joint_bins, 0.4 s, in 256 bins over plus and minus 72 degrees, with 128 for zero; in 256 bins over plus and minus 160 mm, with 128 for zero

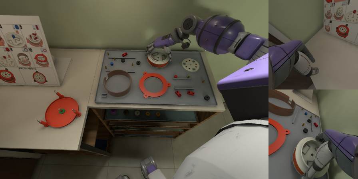R joints 51 62 -38 76 95 -51 -48, 501 -391 32, -1 0 -100, 77 64 -1, 96, tips 16 -17 120, 21 112 121, 3 112 123, -13 108 121. L joints 93 67 -84 108 41 -81 93, 512 364 133, 0 0 -100, -71 -71 0, 9, tips 15 -29 124, 15 -64 125, 7 -43 74, -10 -40 66. Torso joints 462. Base. Head -29 60. Camera 131 -33 533, 44 -25 -86, -49 -87 0

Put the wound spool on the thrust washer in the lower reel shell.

132 135 127 154 115 126 159 255 127 128 128 128 128 128 128 128 128 128 128 128 128 128 128 128 128 128 128 24 128 128 128 128 128 128 128 128 128 128 128 128 128 128 128 128 128 128
